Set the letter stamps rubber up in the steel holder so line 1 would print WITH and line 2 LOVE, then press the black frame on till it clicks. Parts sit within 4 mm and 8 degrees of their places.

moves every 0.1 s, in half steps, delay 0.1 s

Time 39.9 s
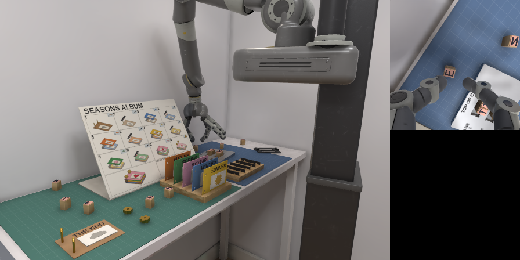C512 R505580571507599515599494489025t500475676i530625657m500523678r470624657e493428507

hold
hold
hold
R502510499t500496500m500505500
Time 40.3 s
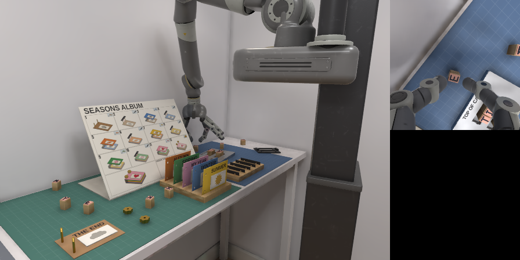C512 R504580572506598517600495493025t500475676i530625657m500523678r470624657e494428509

R500518497
R500526497
R500530500
R500526500
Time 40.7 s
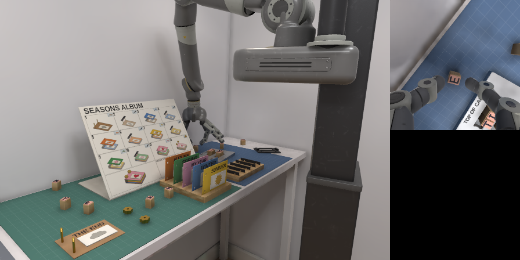C512 R504585572506598517600495493033t500471676i530625657m500527678r470624657e494431510

R500516500
R502508499
hold
hold
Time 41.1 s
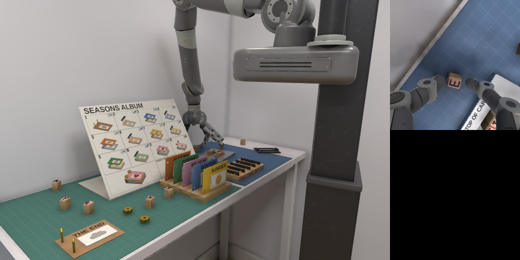C512 R504588572506598517600495493034t500471676i530625657m500528678r470624657e494434512

R500502500t500504500m500496500
Rt500505500m500490500
Rm500495500
Rt500505500m500495500
Rt500505500m500496500
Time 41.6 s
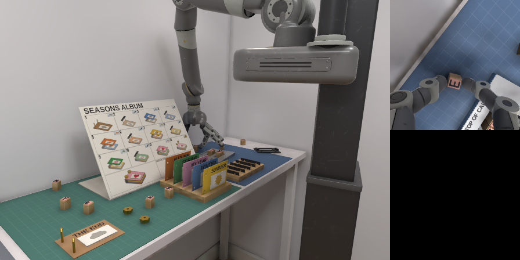C512 R504588572506598517600495493024t500474676i530625657m500522678r470624657e494434512

Rt500505500
Rt500503499i500498501m500494498r500498501
R500498500t500506497i500493505m500487494r500493506
Rt500510496i500493506m500482492r500493506
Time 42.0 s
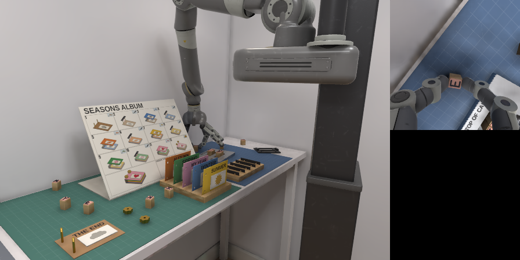C512 R504588572506598517600495493019t500478676i530624658m500520679r470624658e494434512

R500492500500498500500i500492506r500492506
R502474499500496500500t500511496i500492506r500492506
R505458493501494502500i500492505m500484494r500492506
R513458484501480502500i500492505r500492505
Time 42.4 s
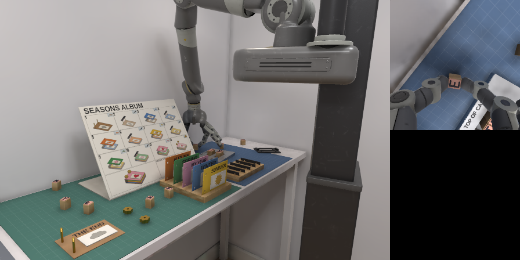C512 R504586572506598517600495495017t500478675i530614665m500518677r470614665e495431511

R521466475500466503500i500492505r500492505
R524470472501460504500i500492505r500492505
R524474472503452503500i500492504r500492505
R520480471500446503500i500492504r500493504
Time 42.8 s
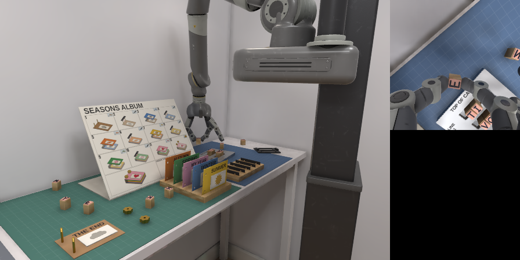C512 R508577567500598519598497517017t500478675i530605671m500518677r470605671e511417518

R517486470498442501500i500493504
R519488469498432501500
R522492467498422501500
R523494468500418500500
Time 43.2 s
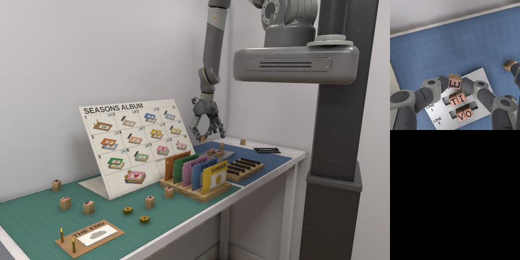C512 R512574560490598517580497560017t500478675i530596676m500518677r470598675e533410527

R523498465500418500500
R522502464499418498500
R520502465499418498500
R522504467499418498500
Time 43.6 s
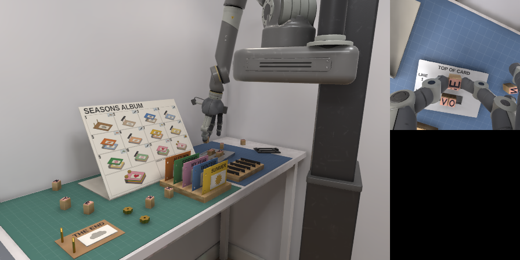C512 R517573553483598509527496596017t500478675i530595676m500518677r470598675e549409532

R521506469500416500500
R521510469500416500500
R520512471500418500500
R520514473502420499500
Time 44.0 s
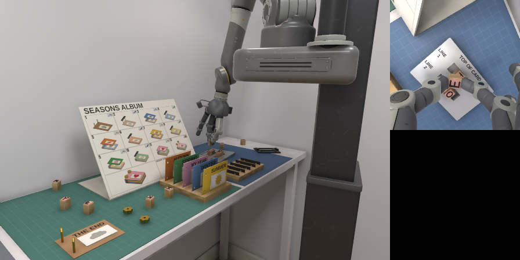C512 R521574545481598497463496593017t500478675i530595676m500518677r470598675e557411534

R519516476502424499500
R516514482502440499500
R511510488500460500500
R506504492499480498500
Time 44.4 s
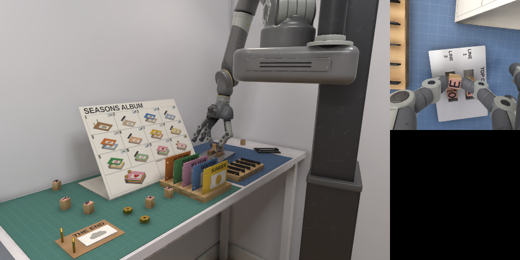C512 R526578540486598489419495558017t500478675i530595676m500518677r470598675e559414536

R503502497
hold
hold
R498498501499486498500
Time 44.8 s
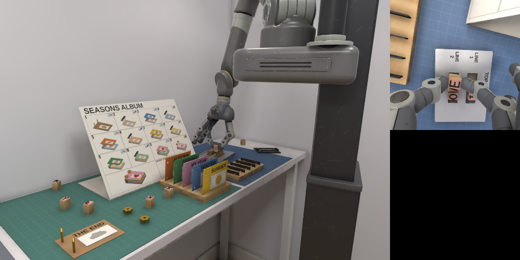C512 R527578539487598487414496551017t500478675i530595676m500518677r470598675e559415536

R497500503499474498500
R497514503499480498500
R501526502
R504526505
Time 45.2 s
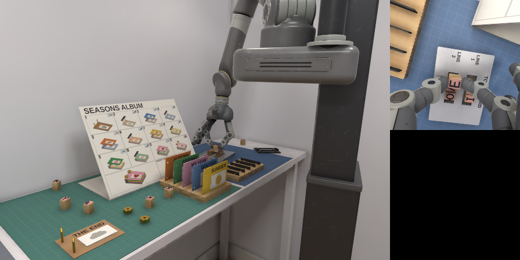C512 R526579539490598485408497539017t500478675i530595676m500518677r470598675e558417537

R504520505
R501516502
R500514500
R500512500
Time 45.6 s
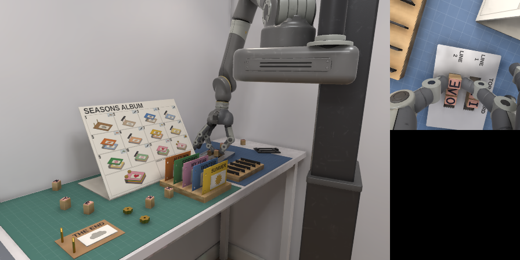C512 R527585540490598485408497539017t500478675i530595676m500518677r470598675e558421539

R500512500
hold
hold
hold
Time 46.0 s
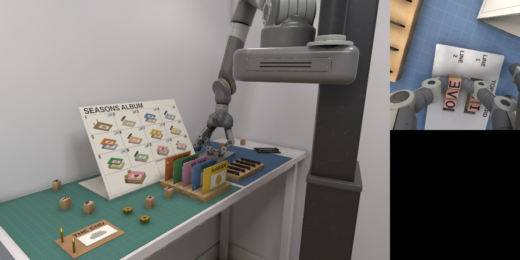C512 R527587540490598485408497539017t500478675i530595676m500518677r470598675e557423540

R500500500t500508497m500488496r500499500
R500502500t500503499m500496499
R502502499t500499500m500501500r500501500
Rt500498500m500502500r500501500
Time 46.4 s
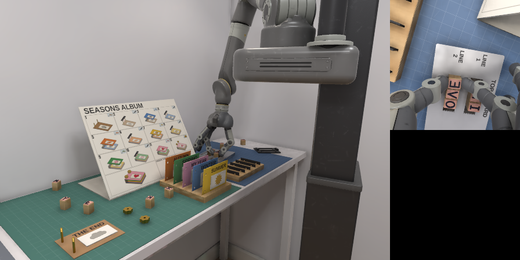C512 R527587540490598485408497539018t500478675i530595676m500519678r470597675e557423540

R502498499t500498500
R502498499
R502496499
R502492499
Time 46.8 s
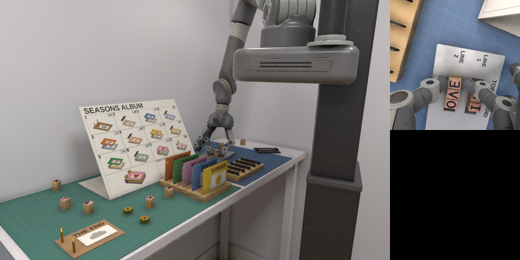C512 R527587540490598485408497539022t500476675i530595676m500521678r470598675e557423540

R502486499
R502480499i500511494m500501500r500510494
R506462498501500502500i500517491m500502500r500515491
R512442493501500504500t500499500i500522486r500516490
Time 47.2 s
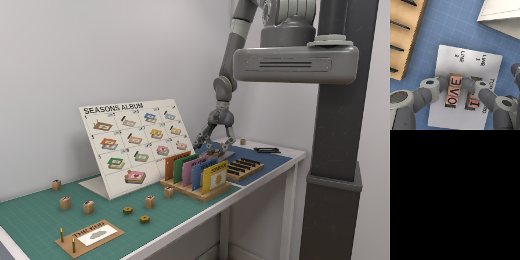C512 R528584540490598485408497539022t500476675i530597675m500521678r470600674e558421539

R528424471500494510500i500516489r500514490
R540416448499486514500i500512491m500501500r500511491e593430452
R523422424497470515500i500507494r500508493e569436451
R492438405496454511500r500505495e528448459
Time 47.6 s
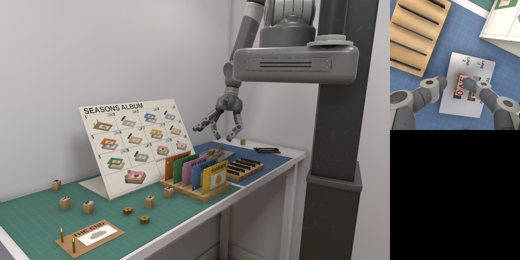C512 R534566532484597485406489531025t500475675i530622659m500523678r470620661e571406531

R463456398497442505500i500503497
R444468398498436501500
R436476397499434498500r500501499
R433482400499434496500i500505496
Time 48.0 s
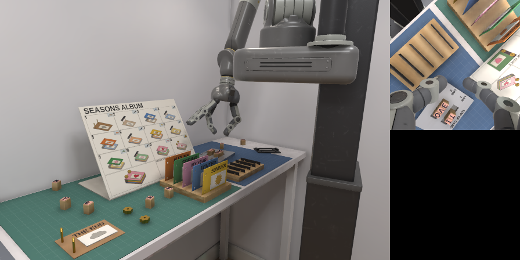C512 R525556509489597477402486487025t500475675i530622660m500523678r470624657e567396523

R434486404500436497500r500501500e398492477
R434490407500438497500i500502498e407498478
R436492410502438499500e401502471
R435496411502438499500e397504460
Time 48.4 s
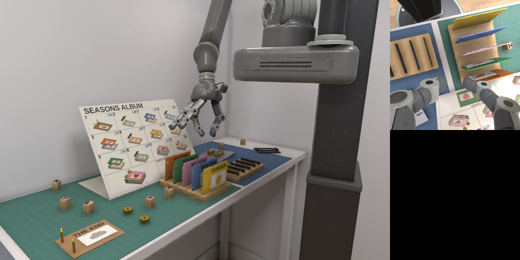C512 R511554488503597476420489441025t500475675i530625657m500523678r470626656e544394517

R433498410503436497500e398510455
R433502410504434499500
R435506411504432502500
R433512410504426502500
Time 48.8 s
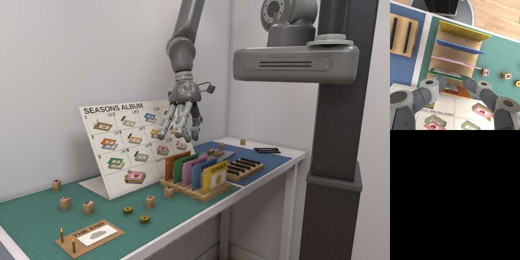C512 R499553470514598483453491412025t500475675i530625657m500523678r470625657e520395506

R436520413504422502500
R444538422504420502500
R454558434503416503500
R473580455500416503500
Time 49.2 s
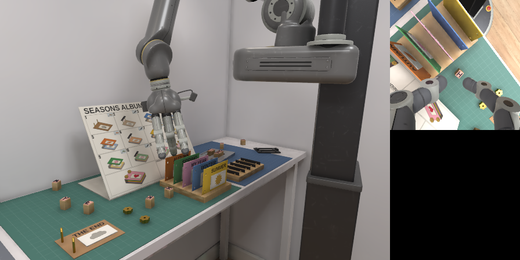C512 R484561450519598498520495402025t500475675i530625657m500523678r470625657e498403491

R490592475500422503500e425576440
R501580492500442503500e446560454
R506554501500464503500e469538469
R505526503500482503500
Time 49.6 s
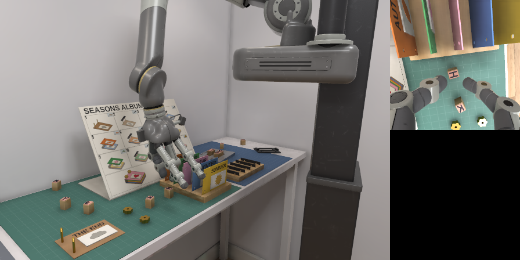C512 R482577445518598508564495423025t500475675i530625657m500523678r470625657e482419479

hold
hold
hold
R501506502500502500500t500496500m500504500
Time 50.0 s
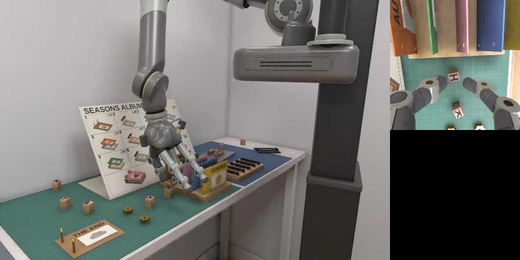C512 R482581445516598509570495428025t500475675i530625657m500523678r470625657e480421476

R501512502500504500500
R500522500
R500528500
R500524500m500501500
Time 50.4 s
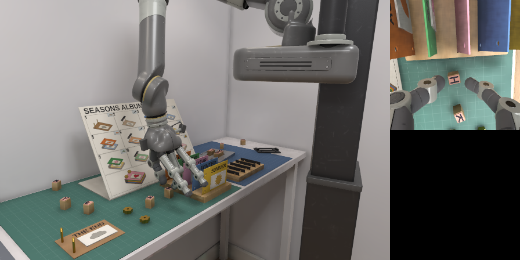C512 R482583445516598509568495427032t500471676i530625657m500527678r470625657e479424476

R498516501
R500508500
hold
hold
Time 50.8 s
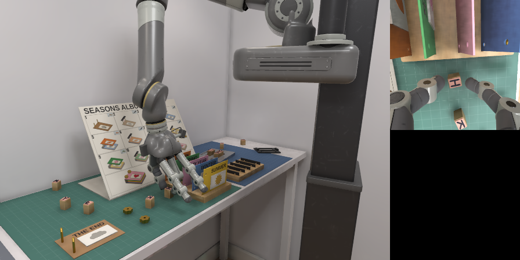C512 R482587445516598508568495427033t500471676i530625657m500527678r470625657e477427475

R500500500t500503500m500496500
R501502502m500497500
Rt500503499i500498502m500495498r500499501
R502500499t500502500i500499500m500497500r500499500
Rt500504501i500500499m500496501
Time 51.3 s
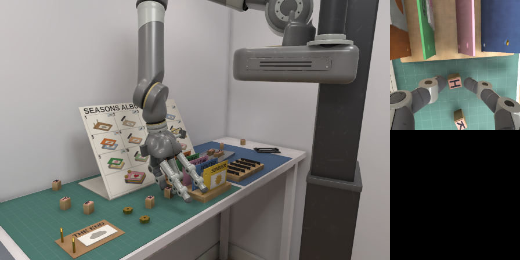C512 R482588445516598509568495427028t500473675i530625657m500525678r470625657e477428475

Rt500503501i500501499r500501499
Rt500504500m500496500
R500498500t500501499
R500496500t500506498i500496503m500491497r500501499
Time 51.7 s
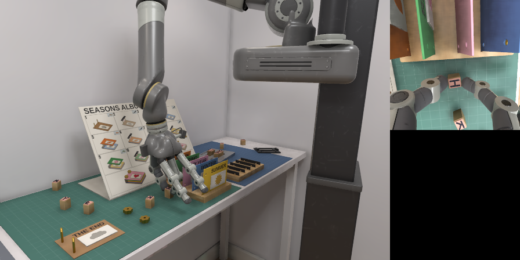C512 R482588445516598508568495427021t500476676i530625657m500521678r470621660e477428475

R498492501t500510497i500493506m500485494r500497503
R495474504500504500500t500512496i500492506m500483493r500493506
R486454509498510501500t500511496i500492506r500491507
R462436529497528503500i500492506r500492506
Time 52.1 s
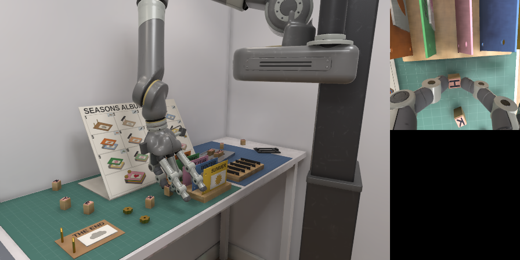C512 R482585445516598508568495426017t500478675i530619662m500519678r470619662e479425476

R441426548497548503500i500492505r500494505
R436426571494562502500i500492505m500483494r500495503e570462600
R446432586492572499500i500492505e579470606
R475440601489578496500i500492505e582464580
